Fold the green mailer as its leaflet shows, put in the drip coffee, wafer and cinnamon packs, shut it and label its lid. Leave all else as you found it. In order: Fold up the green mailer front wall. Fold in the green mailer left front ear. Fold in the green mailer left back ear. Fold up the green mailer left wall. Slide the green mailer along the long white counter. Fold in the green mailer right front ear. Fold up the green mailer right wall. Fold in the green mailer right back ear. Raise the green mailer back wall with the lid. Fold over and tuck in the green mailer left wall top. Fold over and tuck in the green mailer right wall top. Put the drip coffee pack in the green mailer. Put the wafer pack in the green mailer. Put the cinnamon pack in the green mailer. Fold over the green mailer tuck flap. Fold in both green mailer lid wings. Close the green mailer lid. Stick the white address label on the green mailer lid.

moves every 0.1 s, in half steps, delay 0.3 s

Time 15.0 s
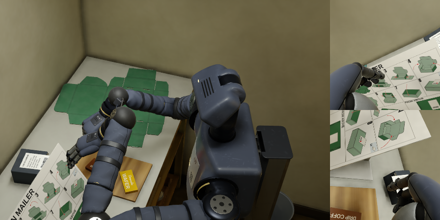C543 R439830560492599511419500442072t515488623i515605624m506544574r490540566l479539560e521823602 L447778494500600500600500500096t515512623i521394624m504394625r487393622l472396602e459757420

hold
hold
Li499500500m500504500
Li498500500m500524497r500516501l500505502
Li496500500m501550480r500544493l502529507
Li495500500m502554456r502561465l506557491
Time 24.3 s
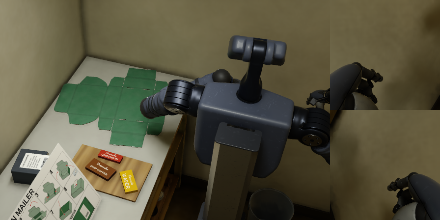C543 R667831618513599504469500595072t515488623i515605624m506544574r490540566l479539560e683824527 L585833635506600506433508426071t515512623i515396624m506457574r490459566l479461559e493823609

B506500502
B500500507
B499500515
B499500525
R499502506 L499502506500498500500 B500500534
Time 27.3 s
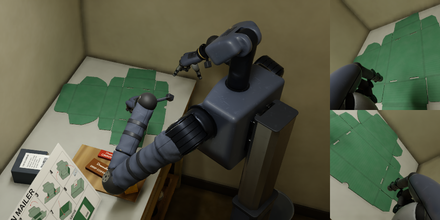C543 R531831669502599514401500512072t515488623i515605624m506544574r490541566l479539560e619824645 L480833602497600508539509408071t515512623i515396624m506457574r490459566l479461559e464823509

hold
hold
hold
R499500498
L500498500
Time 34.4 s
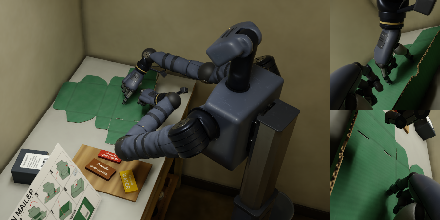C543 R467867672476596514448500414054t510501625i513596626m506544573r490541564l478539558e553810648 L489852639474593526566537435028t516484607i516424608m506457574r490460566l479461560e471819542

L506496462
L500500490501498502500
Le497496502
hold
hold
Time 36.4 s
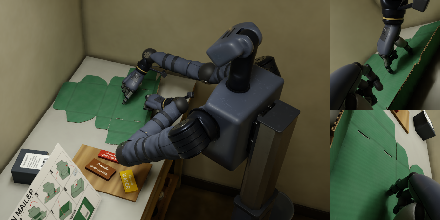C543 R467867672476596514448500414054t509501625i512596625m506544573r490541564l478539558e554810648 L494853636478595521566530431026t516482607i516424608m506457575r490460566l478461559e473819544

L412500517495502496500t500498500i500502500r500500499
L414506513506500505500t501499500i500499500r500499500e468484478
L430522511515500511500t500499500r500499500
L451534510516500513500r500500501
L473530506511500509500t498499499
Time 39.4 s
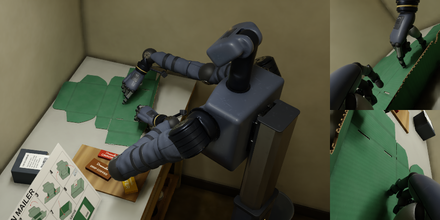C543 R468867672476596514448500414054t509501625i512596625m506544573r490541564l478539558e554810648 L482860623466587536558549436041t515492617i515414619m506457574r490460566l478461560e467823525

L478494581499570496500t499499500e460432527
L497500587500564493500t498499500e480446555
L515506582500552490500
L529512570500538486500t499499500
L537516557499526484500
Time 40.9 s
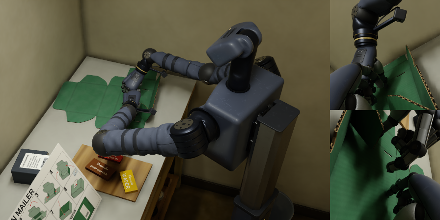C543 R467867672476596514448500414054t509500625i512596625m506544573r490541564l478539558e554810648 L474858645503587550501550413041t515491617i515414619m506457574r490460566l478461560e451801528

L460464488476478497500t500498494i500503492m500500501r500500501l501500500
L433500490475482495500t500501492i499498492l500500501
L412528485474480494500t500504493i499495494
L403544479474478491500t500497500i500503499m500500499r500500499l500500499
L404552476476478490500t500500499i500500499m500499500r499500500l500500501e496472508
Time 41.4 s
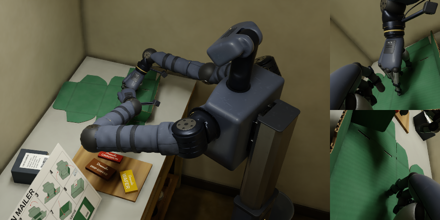C543 R468867672476596514448500414054t509501625i512596625m506544573r490541564l478539558e554810648 L465847635492594534523535409031t515485612i515421612m506457574r490460566l479461559e444784526

L411550476478480493500
L420544479481482494500m500500501r500500501l500500501
L443532488487488495500
L472516498494494499500
hold
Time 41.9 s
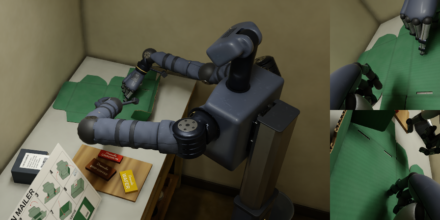C543 R467867672476596514448500414055t509500625i512596625m506544573r490541564l478539558e554810648 L443858627494599514541515410032t515486609i515421610m506456574r490460566l479461560e443778528

hold
hold
hold
hold
L498508504
hold
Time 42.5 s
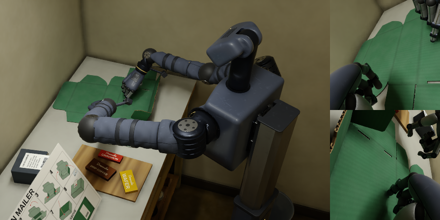C543 R467867672476596514448500414055t509500625i512596625m506544573r490541564l478539558e554810648 L438860625495599510544511411033t515486609i515420609m506456575r490460566l479461560e443777529

hold
hold
Le501506497
L497504507e503530486
Le505550479
Le509558474
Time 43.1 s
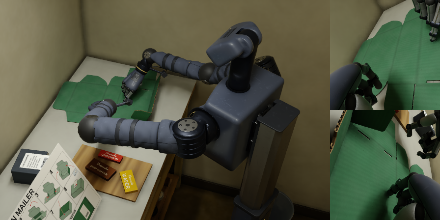C543 R467867672476596514448500414055t509500625i512596625m506544573r490541564l478539558e554810648 L438861625495599510544512411033t515486609i515420609m506456575r490460566l479461560e444778529

Le512558475
Le515558480
Le519560482
Le524560486
Le528560488
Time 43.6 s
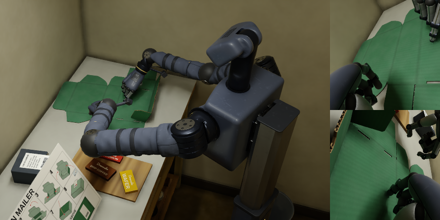C543 R467867672476596514448500414055t509500625i512596625m506544573r490541564l478539558e554810648 L438861626495599510544511411033t515486609i515420609m506456575r490460566l479461560e445790524

Le530560491
Le533558495
Le538556498
Le543556502
Le546556507
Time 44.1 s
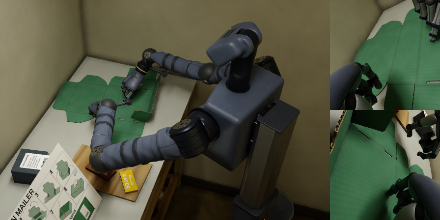C543 R467867672476596514448500414055t509500625i512596625m506544573r490541564l478539558e554810648 L438861625495599510544511411033t515486609i515420609m506456575r490460566l479461560e454809519

L496504505e548552510
Le552550515
Le554546519
Le557544524
Le560540527
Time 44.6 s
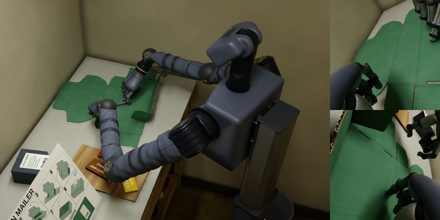C543 R467867672476596514448500414055t509500625i512596625m506544573r490541564l478539558e554810648 L438861626495599510544511411033t515486609i515420609m506456575r490460567l479461560e463820520

Le563534532
L498504504e551524528
Le525510515
hold
hold
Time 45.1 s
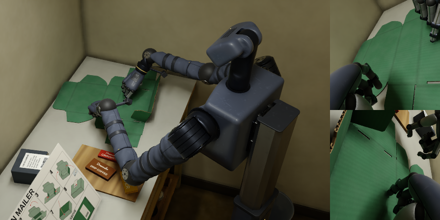C543 R467867672476596514448500414055t509500625i512596625m506544573r490541564l478539558e554810648 L438861625495599510544511411033t515486609i515420609m506456575r490460566l479461560e482833528

hold
L485522503e487496492
L472540502503500501500e476492483
L472546502e475490481
L482538502e477490484
L491534504e489496491
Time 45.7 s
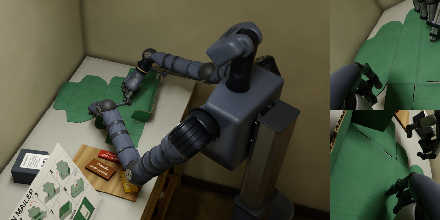C543 R468867672476596514448500414055t509500625i512596625m506544573r490541564l478539558e554810648 L437863625495599510544512411033t515486609i515420609m506456575r490460567l479461560e480832527

L495530506e501500497
L502520521500500500500
L503510532
L501486530500500500500e486486515
Rr500499501 L502462528t503499501e475480505
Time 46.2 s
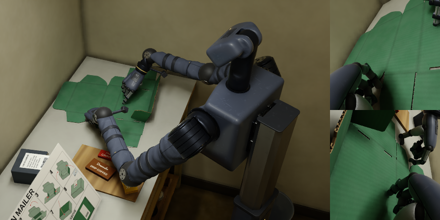C543 R468867672476596514448500414055t509500625i512596625m506544573r490541564l478539558e554810648 L434871626494599512544513411032t515486608i515420609m506456575r490460567l479461560e477830526

L503444532t504499500
L507444539t504499500i501503498
L509456542t503494500i501505499m500500499r500500499l500500499
L509474542t503494500m500500497r500500497l500500498
L508486540t503492498i500504498l500500497
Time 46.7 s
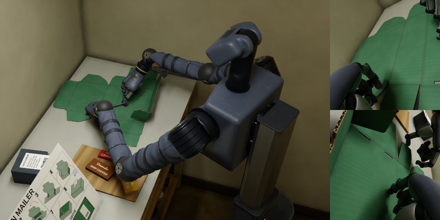C543 R467868672476596514448500414061t509496624i512599625m506544573r490540565l478539558e554810648 L434862631494599512544513411034t513488609i515420609m506456575r490460567l479461560e473826531

L509496545t504491497i501505498m500500497r500500497
L508512555504500502500t503495498i500502499m500500498r500499498
L509520566512500507500t502496499i500503500
L511530573521498510500t502501500i500498501m500500504r500500502l500500502
L511540573526498514500m500500504
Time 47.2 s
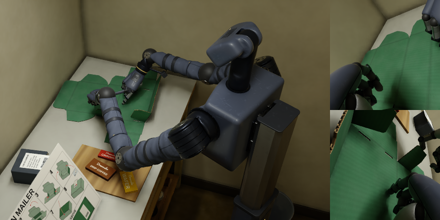C543 R467868672476596514448500414061t509496624i512599625m506544573r490540565l478539558e554810648 L437856641494599512544514411023t515480607i517428606m506456571r490460563l478461557e474822540

L509554562525500512500
L507558546520500511500t501501500r500500502l501500501e523500523
L503540525512500507500e511498512
L497512507e500502500
L496488491e488508479
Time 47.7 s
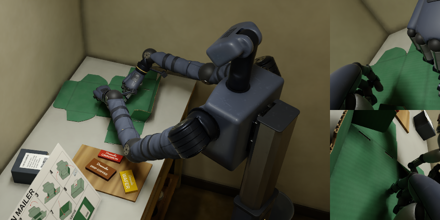C543 R468868672476596514448500414061t509496624i512599625m506544573r490540565l478539558e554810648 L439865658485594531542534416024t517480606i517426607m506456574r490460565l478461559e482823549

L491462477499500498500
L487444456496500498500
L487446439493500497500
L487458429489500495500t499500500
L491470424484502491500
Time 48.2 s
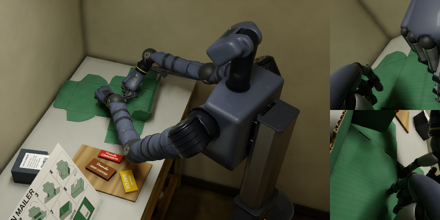C543 R467868672476596514448500414061t509496624i512599625m506544573r490540565l478539558e554810648 L439862657483593534541538417024t517480606i517426607m506456574r490460566l479461559e479824545

L511482417482506491500
L529494412482510491500t499503500i499497500
L543508410483514492500
L548518411485518493500t499504501i499496500
L549532416485520493500t499504502i499496502
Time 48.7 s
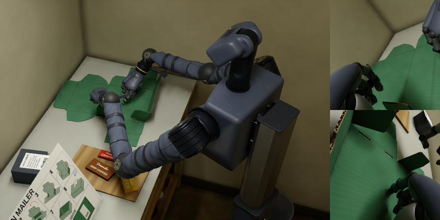C543 R467868672476596514448500414061t509496624i512599625m506544573r490540565l478539558e554810648 L440851634489597523541526412024t516481606i517426607m506456574r490460566l479461559e471826523

L547542420487522495500
L543544429489522495500
L535538442492518496500
L517522469
L504510492
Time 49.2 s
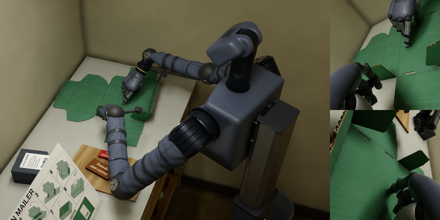C543 R467868672476596514448500414061t509496624i512599625m506544573r490540565l478539558e554810648 L452856612495599514528514405032t515486608i515421609m506456574r490460566l479461559e470828506

hold
hold
L494524502500502500500
L489542498503504501500
L489544498
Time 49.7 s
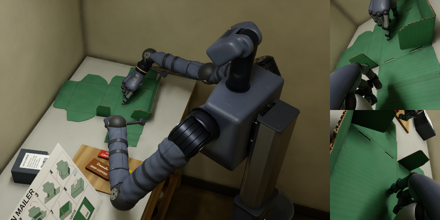C543 R467868672476596514448500414061t509496624i512599625m506544573r490540565l478539558e554810648 L458861604498599511520511403033t515486608i515420609m506456574r490460566l479461559e471828497

L494536502503502501500
L498532504
L497528507
L499516520
L503510532t501500501
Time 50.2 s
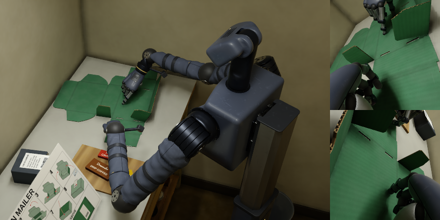C543 R467868672476596514448500414061t509496624i512599625m506544573r490540565l478539558e554810648 L456869603497599513518513403033t515486608i515420609m506456574r490460566l479461559e472828495

L501488530
L502462528t502498501
L502442535t503497500
L505438543t502496500i501503498
L506450547t502491499i501505499m500500499r500500499
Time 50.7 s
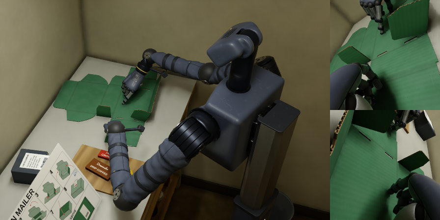C543 R468868672476596514448500414062t509495624i511599625m506544573r490540565l478539558e553810648 L457870606497599512518512402036t513489609i515420609m506456574r490460566l479461559e473829499

L503470539t500488498i501510498m500500497r500500497l500500498
L502482535t501481494i502515494l500500497
L503486537t500500497i500500499m500500501r500500501l500500501
L505484533506508501500t501504498
L506480523513518501500i499493503l500500502
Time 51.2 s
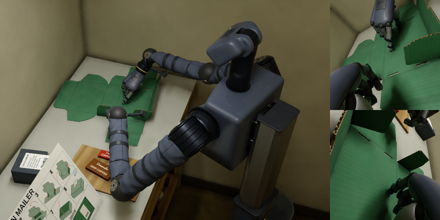C543 R468868673476596514448499414062t509495624i512599625m506544573r490540565l478539558e554810648 L458857614497599513518513402026t516482610i516426608m506456573r490460565l479461559e470828507

L504480485517526500500
L504480446522530500500t500501500
L501492427522526500500
L495506426518520498500
L493514430513516498500
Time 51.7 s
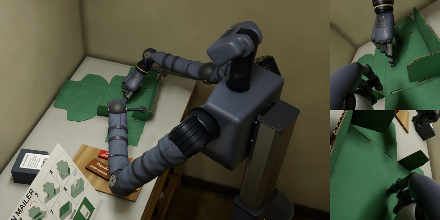C543 R468868673476596514448500414062t509495624i512599625m506544573r490540565l478539558e554810648 L461850617499597523503523403023t517480606i517426608m506456574r490460566l479461560e467825503

L491512438511512498500
L495508465508506497500
L496506491
hold
hold
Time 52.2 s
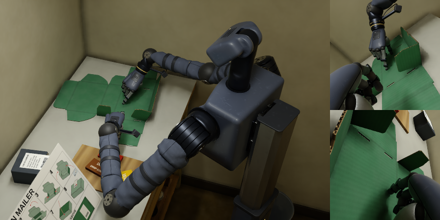C543 R468868673476596514448499414062t509495624i512599625m506544573r490540565l478539558e554810648 L460851598504593537489537408024t517480606i517426608m506456574r490460566l479461560e467819481

L492526513490488500500t500502500i500498500
L489550522477476499500t499504501i499495500
L486564529472468498500t499506503i499494502
L484566530470464499500i499496502
L487560523476470500500
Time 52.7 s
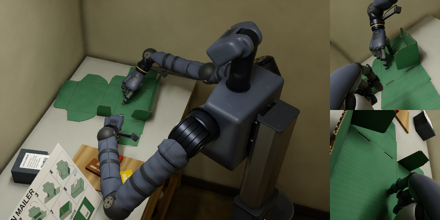C543 R468868673476596514448499414062t509494624i512599625m506544573r490540565l478539558e554810648 L460854599502594533494533406025t517481606i517425608m506456574r490460566l479461560e468822485

L490546517484480501500
L492538510491490501500
L496532508
L499520520
L501516530
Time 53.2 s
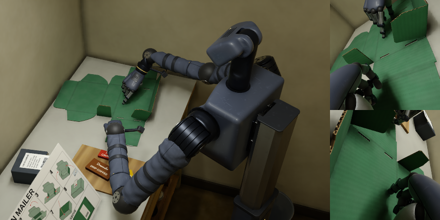C543 R468868673476596514448499414062t509495624i512599625m506544573r490540565l478539558e554810648 L457868603498599514517514403033t516486609i515420610m506456574r490460566l479461560e473829495

L501514526500500500500
Lt501498501
hold
R504530502 L501516516t502496501
Lt503495501
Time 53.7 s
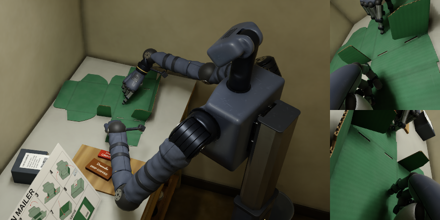C543 R468868672475596514448499414062t508494623i511598625m506544573r490540565l478539558e553810648 L457871606497599512519512403036t514489608i515420610m506456574r490460566l479461560e474830499

L501506512t503494500
L500496510
L500480514t504493499
R506530501 L501464523
L504452534t504492498
L507446546t502495500i501503498
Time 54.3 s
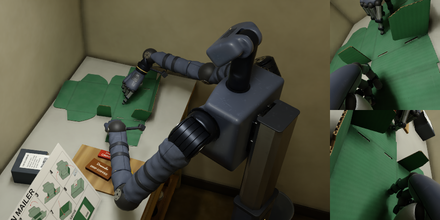C543 R468868673476596514448499414062t509494624i512599625m506544573r490540565l478539558e554810648 L457869606497599512519512403036t514489610i515420610m506456574r490460566l479461560e474830499

L507454549t501493499i501505499m500500499l500500499
L503470537t499492499i501510498m500500497r500500497l501500497
R504530499 L503480532t499500497i500502499m500500501r500500501l501500500
L502486535t500501497i500500499r500500501l500500501
L502486535506508501500t500501498i500498500m500500502
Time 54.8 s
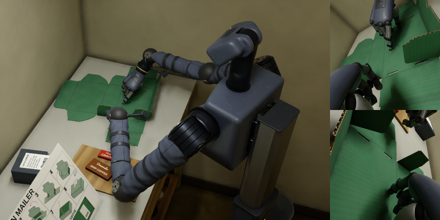C543 R468868673476596514448499414062t509494624i512599625m506544573r490540565l478539558e554810648 L459857614497599513519513403028t517483610i516424608m506456573r490460566l479461559e472829506

L505484525513516501500t500498499i500501500
L505478487517526500500t500493498i501508498m500500498r500500498l500500499
R506530498 L505478448522532500500t500499500i500500501m500500499r499500500l501500500
L501492427522526500500i499498501m500500501r500500501
L496506423518520498500t500503501i499496501m500500501r500500501l500500501
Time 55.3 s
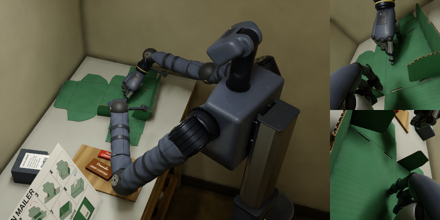C543 R468868673476596514448499414062t509494624i512598625m506544573r490540565l478539558e554810648 L461851620498598521508521403021t516479606i517428607m506456574r490460565l478461559e470827509

L494512427515516497500
L493512437513512498500
L495510465
L496506491502504499500
L498504504499502498500
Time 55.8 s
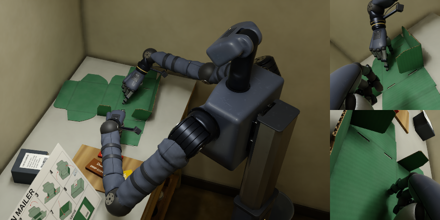C543 R468868673475596514449499414062t509494623i512598625m506544573r490540565l478539558e554810648 L461850602503593536491536407023t516480607i516426608m506456574r490460566l478461560e468823488

hold
hold
hold
hold
L497502502
hold
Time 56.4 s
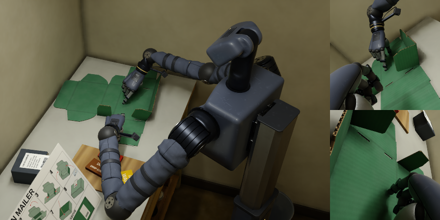C543 R468868673475596514449499414062t509494623i512598625m506544573r490540565l478539558e554810648 L461851599504593538489538408023t516480607i516426608m506456574r490460566l478461560e468820482

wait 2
L491526511490492500500t500502500i500498500
L488548521480484499500t500504500i500496500
L488558525476480500500i500496500
L485560525474478501500t499504501i499497501
L488556521477482501500t499503502i499497502
L490548517484486501500
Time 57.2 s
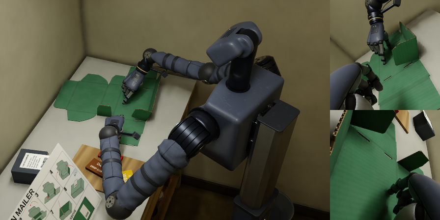C543 R468868673475596514448499414062t509494623i512598625m506544573r490540565l478539558e554810648 L460857601502596529496529404028t516483607i516424608m506456574r490460566l478461560e469824488

L492542510491492501500
L497536507
L498520511501498502500
L500510517504500499500
L501510523507500500500
